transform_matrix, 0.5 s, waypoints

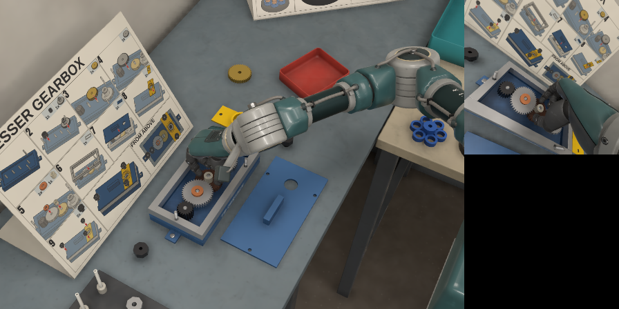R 567 -109 42, 0 0 -100, 100 0 0, 15, tips 15 25 124, 15 68 125, 6 43 74, -10 40 66, -22 39 60. Base. Camera 171 486 1043, 30 -53 -79, -87 -50 0
matrix: 0.002 1.000 0.004 0.567 1.000 -0.002 -0.001 -0.109 -0.001 0.004 -1.000 0.042; gripper: 0.015; thumb: 0.015 0.025 0.124; index: 0.015 0.068 0.125; middle: 0.006 0.043 0.074; ring: -0.010 0.040 0.066; little: -0.022 0.039 0.060
base: 0.000 0.000 0.000

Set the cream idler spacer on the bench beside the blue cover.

matrix: 0.002 1.000 0.004 0.568 1.000 -0.002 -0.001 -0.110 -0.001 0.004 -1.000 0.043; gripper: 0.007; thumb: 0.015 0.032 0.124; index: 0.015 0.062 0.125; little: -0.021 0.039 0.060
